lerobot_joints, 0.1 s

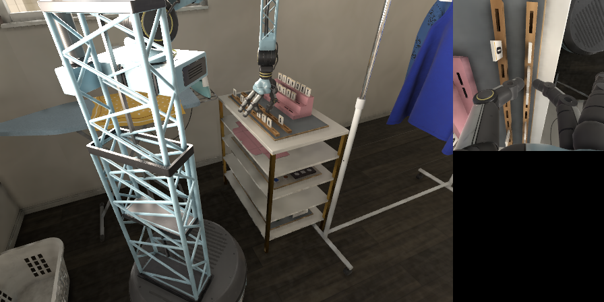R joints 29 60 12 110 -44 14 -117, 611 -190 92, 0 0 -100, -73 68 0, 16, tips 0 -21 176, 30 125 157, 0 18 178, -30 125 157. Torso joints 756. Base. Camera -605 -570 709, 73 37 -57, 43 -90 -4
{"j1.pos": 29.1, "j2.pos": 60.3, "j3.pos": 11.8, "j4.pos": 109.6, "j5.pos": -43.8, "j6.pos": 14.4, "j7.pos": -117.2, "grip.pos": 10, "thumb_x.pos": 0.0, "thumb_y.pos": -20.7, "thumb_z.pos": 176.0, "index_x.pos": 30.3, "index_y.pos": 124.8, "index_z.pos": 156.8, "middle_x.pos": 0.0, "middle_y.pos": 18.3, "middle_z.pos": 178.3, "ring_x.pos": -30.3, "ring_y.pos": 124.5, "ring_z.pos": 156.7, "t1.pos": 756.4, "forward.pos": 0.0, "left.pos": 0.0, "turn_left.pos": 0.0}

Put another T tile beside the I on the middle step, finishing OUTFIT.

{"j1.pos": 29.0, "j2.pos": 60.9, "j3.pos": 11.6, "j4.pos": 109.2, "j5.pos": -43.9, "j6.pos": 14.2, "j7.pos": -117.2, "grip.pos": 11, "thumb_x.pos": 0.0, "thumb_y.pos": -21.1, "thumb_z.pos": 176.0, "index_x.pos": 30.3, "index_y.pos": 124.9, "index_z.pos": 156.7, "middle_x.pos": 0.0, "middle_y.pos": 18.4, "middle_z.pos": 178.2, "ring_x.pos": -30.3, "ring_y.pos": 124.7, "ring_z.pos": 156.6, "t1.pos": 756.3, "forward.pos": 0.0, "left.pos": 0.0, "turn_left.pos": 0.0}
